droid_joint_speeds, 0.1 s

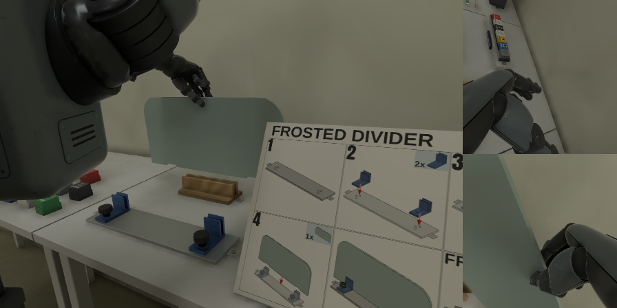R joints 131 62 -123 112 -101 91 -102, 497 -238 279, -17 -54 -82, 91 -41 8, 1, tips 17 38 123, 24 57 125, 6 56 124, -13 42 57. L joints 34 70 -7 129 -122 75 -45, 539 125 373, 54 -75 -38, -63 -66 40, 96, tips 17 13 122, 29 -106 123, 6 -107 125, -18 -107 121. Torso joints 672. Base. Camera -323 -357 363, 96 5 -28, 4 -100 -5

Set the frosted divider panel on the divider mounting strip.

[0.08, -0.03, 0.05, 0.25, 0.11, 0.11, 0.22, 1.00, 0.000, 0.000, 0.000, 0.000, 0.000, 0.000, 0.000, 0.000, 0.000, 0.000, 0.000, 0.000, 0.00, 0.00, -0.01, 0.00, -0.01, -0.01, 0.00, 0.00, 0.000, 0.000, 0.000, 0.000, 0.000, 0.000, 0.000, 0.000, 0.000, 0.000, 0.000, 0.000, 0.004, 0.000, 0.000, 0.00]
